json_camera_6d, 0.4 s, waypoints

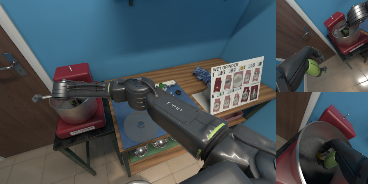R -332 66 637, -2 70 71, -33 -68 66, 19, tips 15 29 124, 24 64 125, 6 63 125, -10 43 56, -22 42 51. L -458 121 304, 1 71 71, 35 66 -67, 21, tips 15 -29 125, 24 -64 125, 6 -65 125, -10 -40 66, -22 -39 59. Base. Head -21 45. Camera 626, 0 -71 -71
{"right": {"position": [-0.332, 0.066, 0.637], "rotation": [-0.943, 0.223, -0.246, -0.331, -0.678, 0.656], "gripper": 0.019, "thumb": [0.015, 0.029, 0.124], "index": [0.024, 0.064, 0.125], "middle": [0.006, 0.063, 0.125], "ring": [-0.010, 0.043, 0.056], "little": [-0.022, 0.042, 0.051]}, "left": {"position": [-0.458, 0.121, 0.304], "rotation": [0.937, -0.251, 0.242, 0.348, 0.659, -0.666], "gripper": 0.021, "thumb": [0.015, -0.029, 0.125], "index": [0.024, -0.064, 0.125], "middle": [0.006, -0.065, 0.125], "ring": [-0.010, -0.040, 0.066], "little": [-0.022, -0.039, 0.059]}, "base": [0.000, 0.000, 0.000], "head": [-0.361, 0.785]}

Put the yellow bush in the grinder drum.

{"right": {"position": [-0.332, 0.068, 0.639], "rotation": [-0.943, 0.223, -0.246, -0.331, -0.679, 0.655], "gripper": 0.004, "thumb": [0.017, 0.045, 0.120], "index": [0.022, 0.053, 0.122], "middle": [0.006, 0.057, 0.123], "ring": [-0.011, 0.043, 0.056], "little": [-0.022, 0.042, 0.050]}, "left": {"position": [-0.458, 0.121, 0.304], "rotation": [0.937, -0.251, 0.242, 0.349, 0.659, -0.666], "gripper": 0.021, "thumb": [0.015, -0.029, 0.125], "index": [0.024, -0.064, 0.125], "middle": [0.006, -0.065, 0.125], "ring": [-0.010, -0.040, 0.066], "little": [-0.021, -0.040, 0.059]}, "base": [0.000, 0.000, 0.000], "head": [-0.359, 0.785]}
